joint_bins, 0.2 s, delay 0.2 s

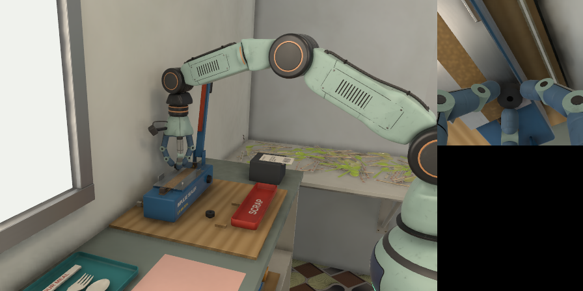R joints 9 47 55 1 70 48, 633 -108 109, 1 -1 -100, 54 -84 1, 24, tips 0 -20 146, 17 10 147, -17 10 146. Torso joints 264. Base. Camera 171 836 456, 32 -91 -27, -94 -34 3

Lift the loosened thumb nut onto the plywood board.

128 129 126 128 130 49 11 128 136 125 123 125 124 137 122 124 128 128 128 128
